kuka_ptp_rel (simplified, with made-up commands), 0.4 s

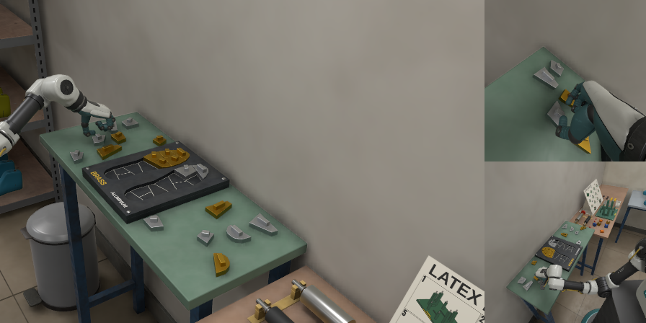R joints 22 -4 90 -24 -76 29, 557 -262 31, 6 -4 -100, 86 -50 7, 14, tips 17 27 107, 17 68 108, 7 43 74, -10 40 66, -21 39 60. Torso joints 458. Base. Camera -680 -1198 829, 81 29 -50, 37 -92 7

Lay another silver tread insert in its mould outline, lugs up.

PTP_REL {A1 -0.62, A2 0.09, A3 -1.46, A4 -0.14, A5 1.91, A6 0.85}
GRIP(6.5)
SET_thumb({thumb_x 1.3, thumb_y 5.3, thumb_z 0.3})
SET_index({index_x 0.5, index_y -6.0, index_z 0.1})
